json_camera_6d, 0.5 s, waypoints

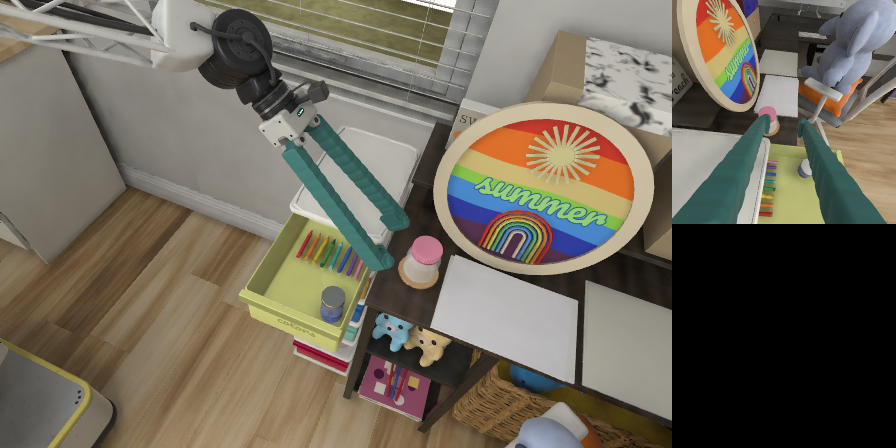R 96 27 783, 60 67 44, -38 72 -58, 73. Camera 774, 7 -62 -78
{"arm": {"position": [0.096, 0.027, 0.783], "rotation": [0.705, -0.181, -0.685, -0.383, 0.716, -0.584], "gripper": 0.073}}

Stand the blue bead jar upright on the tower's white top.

{"arm": {"position": [-0.025, 0.084, 0.773], "rotation": [0.698, -0.191, -0.691, -0.388, 0.709, -0.588], "gripper": 0.073}}
